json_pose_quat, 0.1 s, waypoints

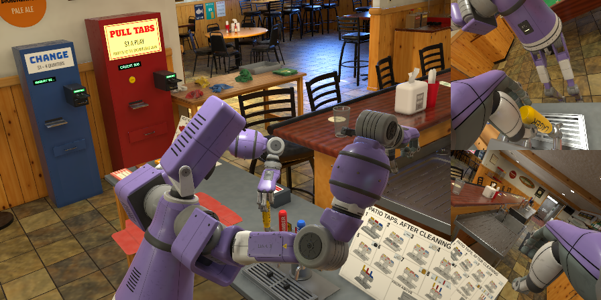R 451 -453 657, 35 7 -93, 92 12 36, 47, tips 15 16 125, 24 77 125, 6 77 125, -10 40 66. L 460 102 306, 2 1 -100, 85 52 2, 33, tips 15 -23 124, 24 -71 125, 6 -71 125, -10 -40 66. Base. Camera -504 -1070 1143, 52 77 -37, 80 -59 -8
{"right": {"position": [0.451, -0.453, 0.657], "rotation": [0.111, 0.647, 0.740, 0.147], "gripper": 0.047, "thumb": [0.015, 0.016, 0.125], "index": [0.024, 0.077, 0.125], "middle": [0.006, 0.077, 0.125], "ring": [-0.010, 0.040, 0.066]}, "left": {"position": [0.460, 0.102, 0.306], "rotation": [0.006, 0.488, 0.873, 0.009], "gripper": 0.033, "thumb": [0.015, -0.023, 0.124], "index": [0.024, -0.071, 0.125], "middle": [0.006, -0.071, 0.125], "ring": [-0.010, -0.040, 0.066]}, "base": [0.000, 0.000, 0.000]}

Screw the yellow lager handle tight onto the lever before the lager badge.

{"right": {"position": [0.452, -0.453, 0.657], "rotation": [0.110, 0.650, 0.738, 0.143], "thumb": [0.016, 0.015, 0.125], "middle": [0.006, 0.078, 0.125]}, "left": {"position": [0.461, 0.101, 0.307], "rotation": [0.005, 0.126, 0.992, 0.008], "thumb": [0.015, -0.022, 0.124], "middle": [0.006, -0.070, 0.125]}}
